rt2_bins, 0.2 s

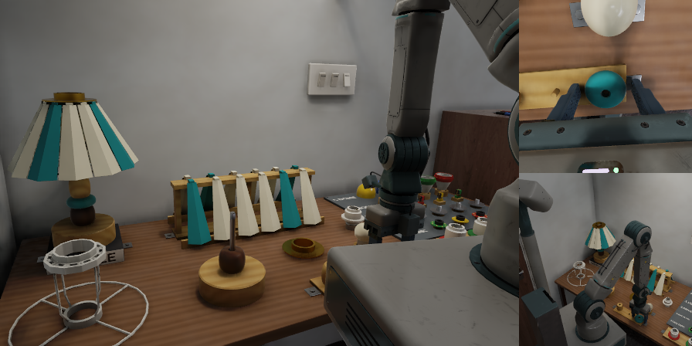R 371 -10 802, 0 -1 -100, 23 -97 1, 71. Base. Camera -206 389 1157, 94 -21 -26, -21 -98 2

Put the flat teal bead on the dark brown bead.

0 128 128 128 128 128 128 134 128 128 128
